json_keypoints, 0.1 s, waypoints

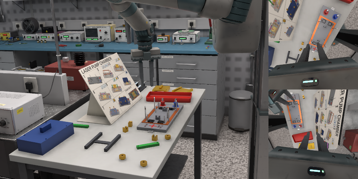R 529 -179 355, 0 0 -100, 91 -42 0, 32. L 434 32 189, -1 0 -100, -95 -32 1, 32. Base. Camera 223 1533 633, 17 -94 -29, -99 -16 -5
{"right": {"points": [529.3, -179.5, 474.9, 505.2, -168.5, 355.0, 552.7, -190.4, 354.8]}, "left": {"points": [434.9, 32.1, 308.7, 409.3, 23.5, 188.8, 458.9, 40.3, 188.5]}, "base": [0.0, 0.0, 0.000]}

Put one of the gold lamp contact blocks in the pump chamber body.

{"right": {"points": [528.5, -178.9, 475.9, 504.8, -168.4, 355.9, 552.0, -190.8, 356.0]}, "left": {"points": [486.4, 65.9, 236.7, 460.4, 65.5, 116.7, 512.7, 65.2, 116.7]}, "base": [0.2, -0.4, 0.000]}
